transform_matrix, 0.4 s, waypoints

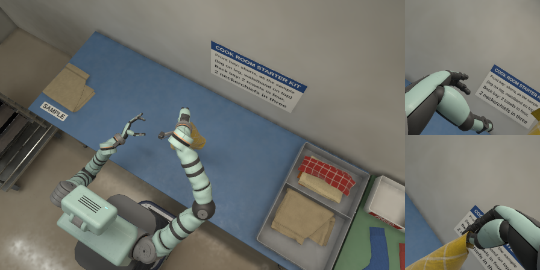R 573 -88 592, 24 23 -94, 91 28 31, 0, tips 13 39 104, 19 44 106, 4 36 103. L 504 135 345, 56 -82 -9, -82 -54 -18, 76, tips 12 -2 104, 20 -106 95, 3 -77 105. Base. Camera 203 -425 1707, 28 19 -94, 51 -86 -2
right matrix: -0.332 0.911 0.245 0.573 0.932 0.278 0.232 -0.088 0.143 0.305 -0.942 0.592; gripper: 0.000; thumb: 0.013 0.039 0.104; index: 0.019 0.044 0.106; middle: 0.004 0.036 0.103
left matrix: -0.097 -0.821 0.563 0.504 -0.169 -0.544 -0.822 0.135 0.981 -0.175 -0.086 0.345; gripper: 0.076; thumb: 0.012 -0.002 0.104; index: 0.020 -0.106 0.095; middle: 0.003 -0.077 0.105
base: 0.000 0.000 0.000

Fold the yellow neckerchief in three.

right matrix: -0.332 0.911 0.244 0.573 0.933 0.278 0.230 -0.088 0.142 0.304 -0.942 0.592; thumb: 0.018 0.071 0.083; index: 0.014 0.017 0.091; middle: 0.005 0.028 0.098
left thumb: 0.013 -0.002 0.104
base: 0.000 0.001 0.000
